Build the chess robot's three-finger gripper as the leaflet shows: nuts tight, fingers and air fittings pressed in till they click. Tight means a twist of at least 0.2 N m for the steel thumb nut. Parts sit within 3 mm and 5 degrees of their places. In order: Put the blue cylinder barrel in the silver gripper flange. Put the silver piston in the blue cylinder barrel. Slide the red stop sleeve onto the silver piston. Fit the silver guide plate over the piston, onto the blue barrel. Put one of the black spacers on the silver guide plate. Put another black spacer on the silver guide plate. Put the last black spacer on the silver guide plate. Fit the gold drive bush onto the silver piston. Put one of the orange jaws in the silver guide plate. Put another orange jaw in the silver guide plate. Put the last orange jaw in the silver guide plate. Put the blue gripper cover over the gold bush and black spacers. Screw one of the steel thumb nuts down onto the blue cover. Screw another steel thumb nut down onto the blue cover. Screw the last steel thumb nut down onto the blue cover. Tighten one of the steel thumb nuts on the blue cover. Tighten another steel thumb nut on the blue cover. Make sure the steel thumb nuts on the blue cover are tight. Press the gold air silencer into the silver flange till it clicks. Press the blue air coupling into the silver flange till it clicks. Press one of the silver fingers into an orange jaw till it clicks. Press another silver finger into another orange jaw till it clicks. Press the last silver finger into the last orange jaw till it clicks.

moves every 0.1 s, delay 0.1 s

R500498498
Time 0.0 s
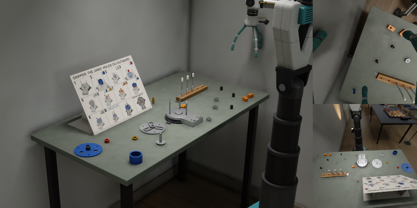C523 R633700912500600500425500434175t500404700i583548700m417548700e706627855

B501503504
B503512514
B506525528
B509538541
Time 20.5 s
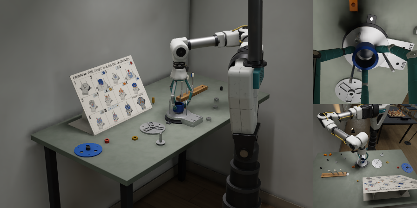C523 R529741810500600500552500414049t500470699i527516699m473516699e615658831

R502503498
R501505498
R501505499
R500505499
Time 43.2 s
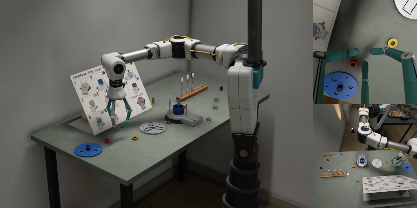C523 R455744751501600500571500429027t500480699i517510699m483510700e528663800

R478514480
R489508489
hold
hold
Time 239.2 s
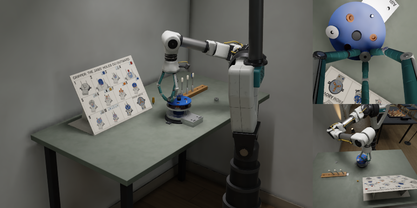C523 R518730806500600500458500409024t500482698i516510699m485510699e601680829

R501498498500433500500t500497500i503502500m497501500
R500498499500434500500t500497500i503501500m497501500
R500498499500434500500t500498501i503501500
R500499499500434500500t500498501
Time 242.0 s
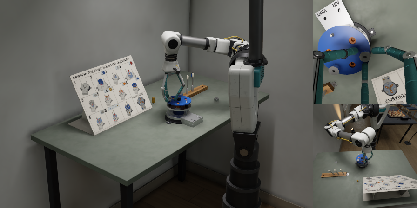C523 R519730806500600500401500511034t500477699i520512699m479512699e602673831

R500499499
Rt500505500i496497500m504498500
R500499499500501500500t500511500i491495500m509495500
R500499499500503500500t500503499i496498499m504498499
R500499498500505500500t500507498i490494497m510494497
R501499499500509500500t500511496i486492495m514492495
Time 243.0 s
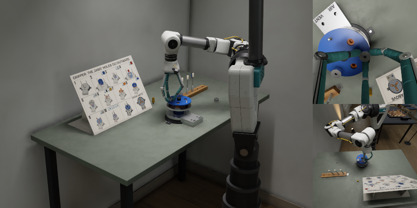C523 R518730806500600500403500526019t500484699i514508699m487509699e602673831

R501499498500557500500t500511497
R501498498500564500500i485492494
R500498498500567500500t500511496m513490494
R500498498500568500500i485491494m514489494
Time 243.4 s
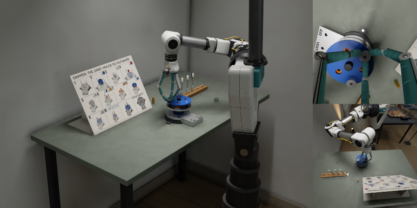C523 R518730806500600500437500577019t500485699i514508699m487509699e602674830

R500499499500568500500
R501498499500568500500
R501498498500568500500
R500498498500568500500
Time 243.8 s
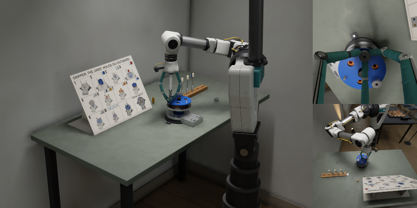C523 R518730806500600500512500599018t500484698i513508698m487508699e602675830

R500499498500569500500
R500499498500569500500
R500498499500568500500
R500498499500568500500
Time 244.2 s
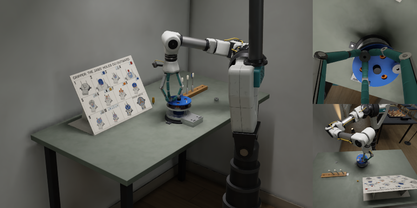C523 R518731806500600500580500560018t500484698i513508698m487508699e602676830

R500498499500568500500
R500499499500569500500
R500499499500568499500
R500499499500568499500
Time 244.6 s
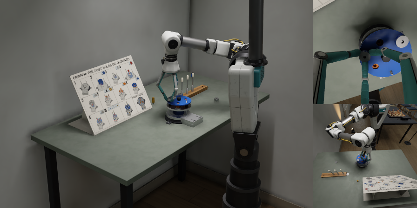C523 R518731806500600500599500484018t500484698i513508698m487508699e602677830

R500498499501568500500
R501498499501569500500
R501499499501569500500
R501499499500569500500
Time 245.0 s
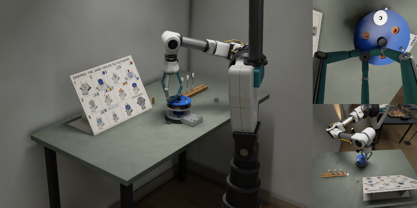C523 R518731806500600500556500417018t500485698i513508699m487509699e601678830

R500499499500568500500
R500499499500568500500
R501499499500568500500
R501499499500568500500t500511497m514488494
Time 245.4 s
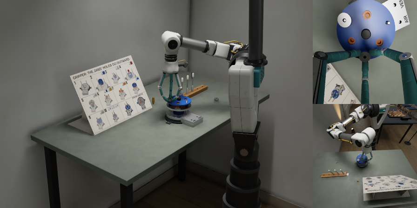C523 R518731806500600500479500402018t500484698i513508699m487508699e601679829

R501499499500568500500
R501499499500556500500
R501498499500535500500
hold
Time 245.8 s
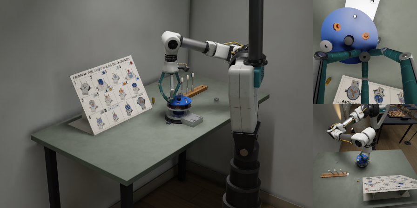C523 R518731806500600500416500445018t500484698i513508698m487508699e601681829

hold
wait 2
Rt500506498i492495497m507494497
R501497499t500499500i500500501m500500501
R502488500i501500500m499500500e502492502
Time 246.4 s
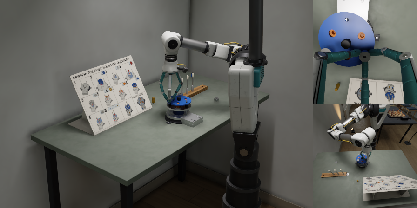C523 R518731806500600500410500457019t500484698i513508699m486508699e601681829

R504478502500498500500t500498500i501501500m499500500e503483504
R514470512500491500500t500498500i501500499m499500499e517470506
R526469522500482500500t500497500i502501499m497502499e534460506
R538481534500471500500t500496500i504502500m495503500e554449503
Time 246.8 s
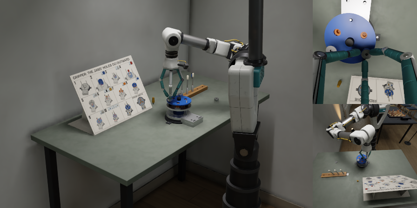C523 R520725807500600500411500454023t500482698i515510699m485509699e602676830

R545496541500464500500t500496501i504502501
R548508544500458500500t500497501i503501501
R549513545500455500500
R549514545500452500500t500499500
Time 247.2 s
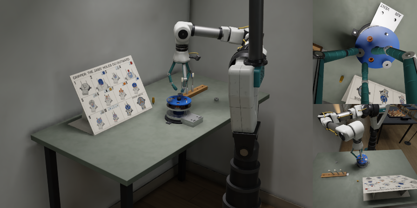C523 R534722820500600500435500424033t500477699i520512699m480512699e622656830

R549514546500451500500
R549514546500450500500m499500501
R549514546500450500500
R549515546500451501500
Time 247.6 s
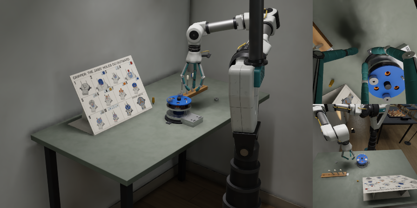C523 R551728836501600500487500401034t500476699i520511699m480512699e636633822

R550515546501452501500e521492487
R550515546501454500500
R549517544501456500500
R545523541500461500500
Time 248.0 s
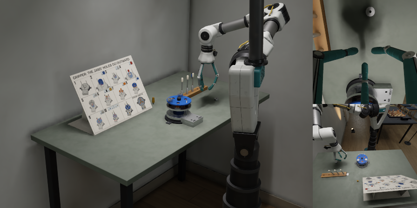C523 R568733852500600500542500409034t500476699i520511699m479512700e644627817

R540529536500468500500
R529533526501478500500
R517531515501487500500
R507521505
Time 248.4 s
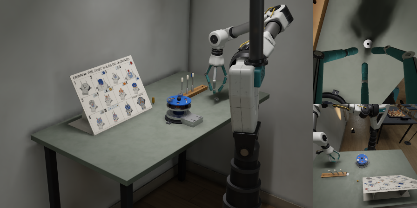C523 R582743865500600499574499433034t500476699i520511699m479512700e647630816

hold
hold
R501499498
hold
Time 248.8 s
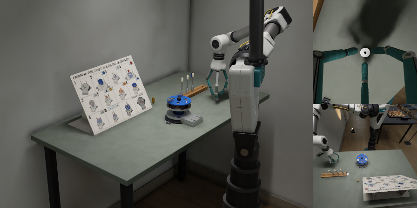C523 R584749866500600500577500437034t500476699i520511699m479512700e646632817

hold
R500505499
R500512499
R500516499
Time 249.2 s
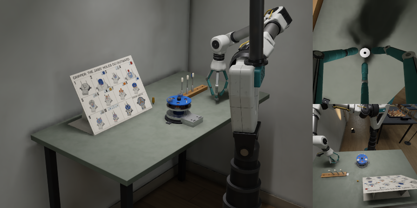C523 R584750866500600500577500437034t500476699i520511699m479512700e646632817

R500515499
R500509498
R501504498
hold
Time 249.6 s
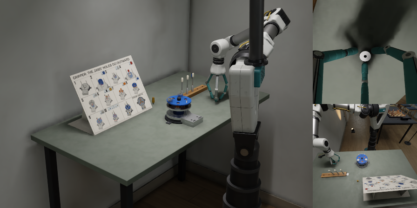C523 R584755866500600500577500437034t500476699i520511699m479512700e644634819

hold
hold
Rt500502500i498499500m503498500
Rt500508500i493496500m508496500
Rt500501500i498499500m503499499
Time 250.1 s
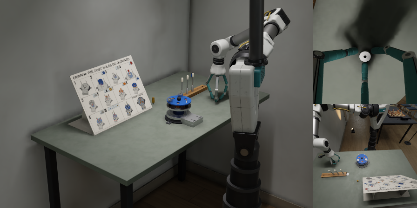C523 R584755866500600500577500437031t500478699i519511699m481511700e644634819

Rt500506498i492496497m508496497
Rt500504500i497498500m504498500
Rt500503501i501501501m498501501
Rt500499500i497498499m502499499
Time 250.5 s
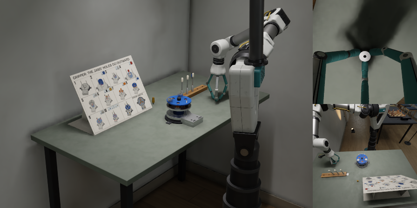C523 R584755866500600500577500437021t500483699i515509699m486509700e644634819

Rt500504498i491495496m508495496
Rt500506497i488493495m511493496
Rt500505498i492496497m507497498
R500497498t500505498
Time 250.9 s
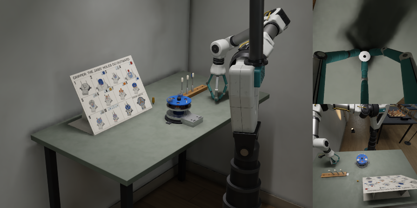C523 R584755866500600500577500437019t500483699i514508698m486507698e644634819

R498488497501498500500i492495497m507498498
R496478493501493500500m508497498
R490468484500481500500t500505499i491495497e508494494
R485465474500469500500e508495494
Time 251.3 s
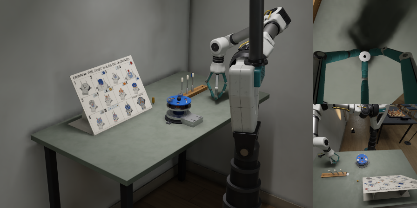C523 R583751865500600501580500440020t500483698i514508698m486508699e645633818

R480468469500459500500i490494497e506498496
R479474467500454500500t500506498m509497497
R479480467499451500500
R480484468499451499500t500507498i489494496m510496497
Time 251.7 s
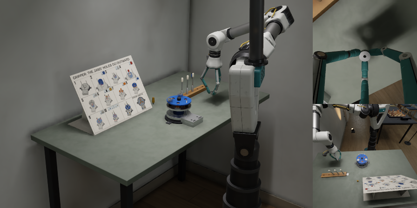C523 R576741856500600501599500484019t500483698i514508699m486508699e648630815

R481487470499451500500t500507498i487493495m511495496
R481489471500451500500
R482490471499450500500
R482490472500450500500e496510505
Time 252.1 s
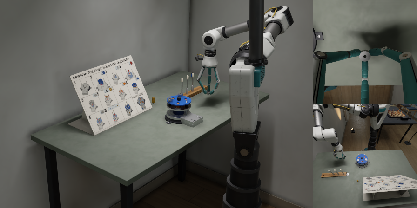C523 R570737846500600500591500541019t500484698i514508699m487508699e647630816

R482490472499451500500e497510505
R482490472500451500500e494511506
R483490472499451500500e494510506
R482490473499451500500
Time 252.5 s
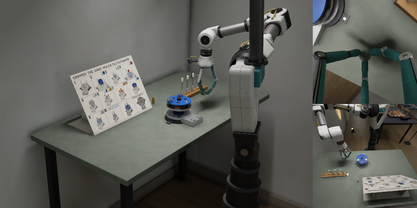C523 R563734837500600500553500585019t500484698i514508699m487508699e646633817

R483490473500451500500
R483490473500451500500
R482490472500450500500
R482490472499450500500
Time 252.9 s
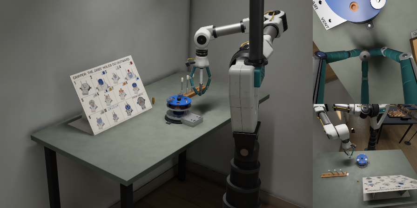C523 R557731828500600500497500600019t500484698i514508699m487508699e643636820

R482490471499451500500i487492495m511496497
R481490471500451500500
R481490470500451500500
R480490469500451500500
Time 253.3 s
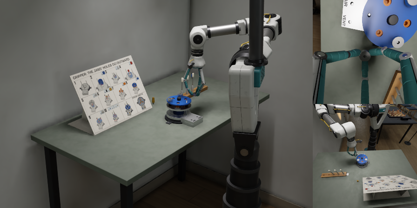C523 R550728818500600500442500581019t500484698i514508699m487508699e639641823

R479490467500451500500
R479491466500452500500
R480494468500457500500
R482498472500464500500
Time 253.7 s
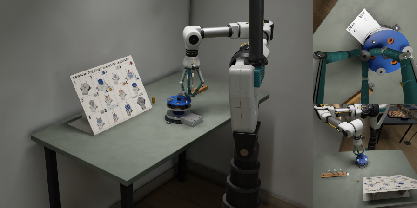C523 R543725808500600500407500536019t500484698i514508699m487508699e630649827

R489499481500477500500
hold
hold
hold
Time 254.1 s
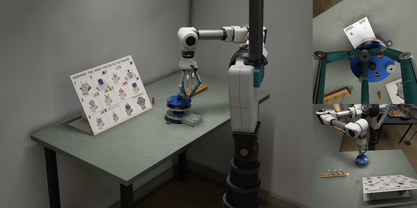C523 R539725802500600500401500510019t500484698i514508699m487508699e623655829

R500499499
hold
hold
Ri486493494m510497497
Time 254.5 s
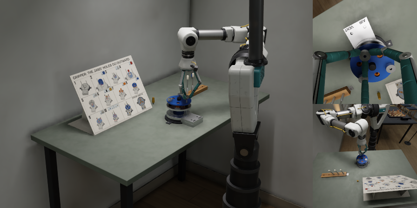C523 R539725802500600500401500510019t500484698i514508699m487508699e623655829

R500500498
R500501499
R501502499
R501503499
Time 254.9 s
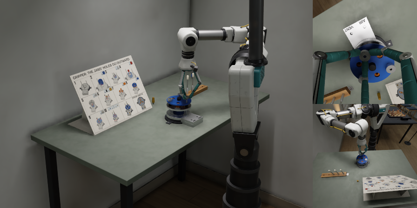C523 R539726802500600500401500510019t500484698i514508698m487508699e623656829

R501504499
R500504498
R500504498
R500504498
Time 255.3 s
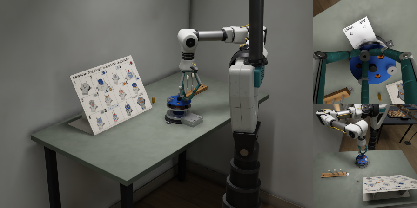C523 R539728803500600500401500510019t500484698i514508698m487508699e623655829

R500505499
R500504499
R500503499
Rt501505499i488494496m507498498
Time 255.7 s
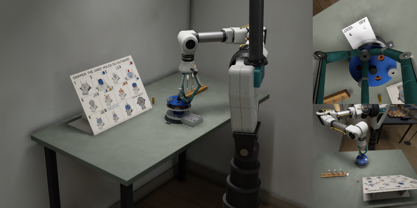C523 R539729802500600500401500510019t500483698i514507698m487508699e623656829

R500500499t501507498i487494495m509497497
Ri485493495m510497497
hold
Ri486493495
R500500499500504500500t501510497i483491493m512496496
R500500499500512500500t501510497i482491493m513496496
R501500499500524500500t501510497
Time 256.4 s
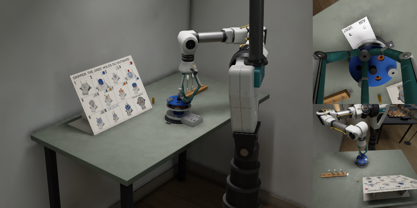C523 R539729802500600500401500511019t500483698i514507698m487508699e623656829

R501500500500536500500t501510497m513495496
R501500500500548500500t501510497
R501500500500558500500t501510497i483492494
R501500500500565500500
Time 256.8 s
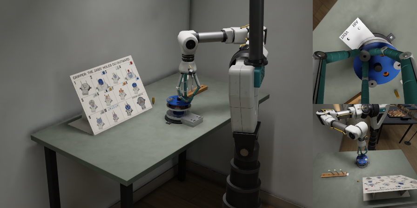C523 R539730802500600500411500546019t500483698i514507698m488508699e623655829

R501500500500568500500
R501500499501569500500
R501500499501570500500t501510497i481492493m511495496
R501500499501570500500
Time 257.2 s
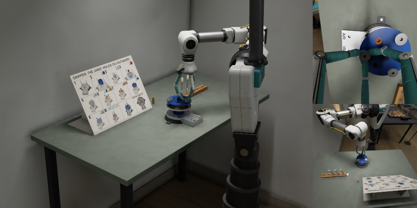C523 R539730802500600500468500595019t500483698i514507698m488508699e623655829

R501500500500569500500
R502499499500569500500
R502499499500569500500
R502500499501570500500
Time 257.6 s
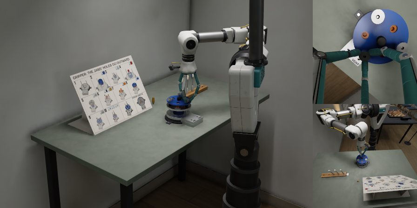C523 R539730802500600500547500588019t500483698i514507698m487507699e624655829

R502500499501570500500
R501499499501569500500
R501499499500569500500
R501500499500569500500
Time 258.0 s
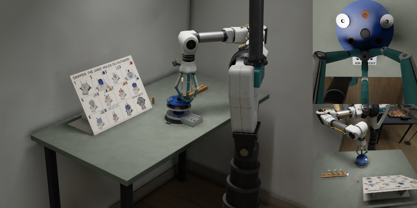C523 R539730802500600500597500526019t500483698i513507698m487507699e624655829

R501500498500569500500
R501499498500569500500
R501499498500569500500
R501499498500569500500
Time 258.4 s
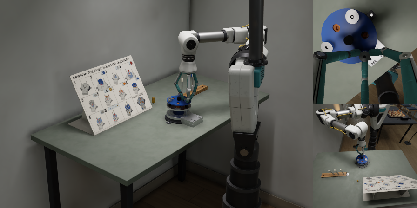C523 R539730802500600500585500448019t500483698i513508698m486508699e624655829

R500499498500569499500
R500499498500569499500
R500499499500569500500
R500499499500568500500
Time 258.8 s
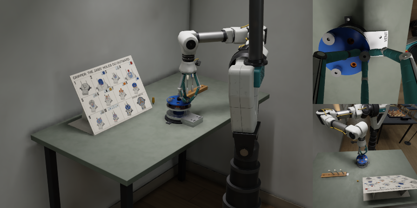C523 R539730802500600500520500402019t500483698i513508698m486508699e623655829

R500499499500568500500
R500499499500568500500
R500499499500569500500
R500499499500557500500t501510497i484491493m513496496
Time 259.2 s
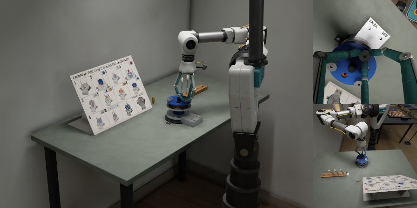C523 R539730802500600500443500418019t500484698i513508698m486508699e623655829

R500499499500535500500
hold
R500499499500504500500t501507497i485492494m509497497
Rt501505498i488493495m507498498
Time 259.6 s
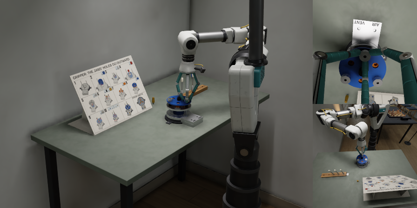C523 R539730802500600500410500455019t500484698i514508698m487509699e623655829

Ri487493495
Rt501505499i486493495
Rt501505499
R500499498500494500500t500503499i493496497m503499499
R500499498501484500500t500500499i501500500m501500500
R500499499501468500500t500499500m499501500
